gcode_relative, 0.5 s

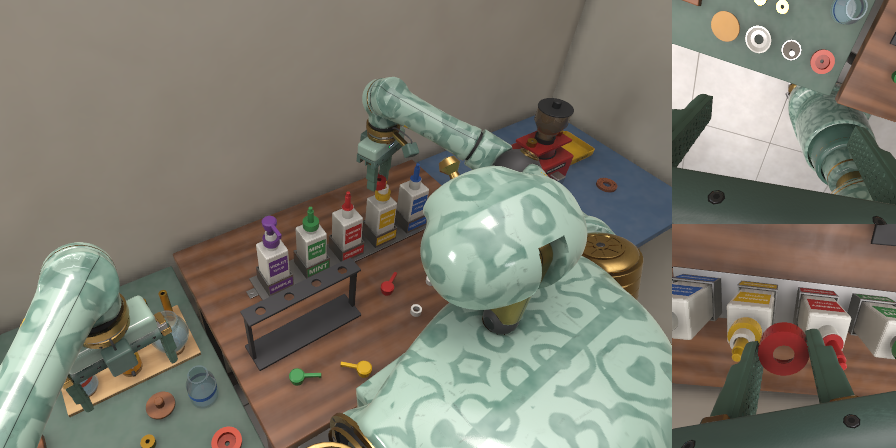R 579 -292 234, 0 1 -100, -23 97 1, 35. L 388 339 329, 0 0 -100, -1 -100 0, 110. Base. Camera -65 345 993, 55 -44 -71, -61 -79 2

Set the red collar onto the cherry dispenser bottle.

T1 G91 G1 X31.9 Y49.0 Z-3.9 A0.0 B-0.4 C22.2 S30.4
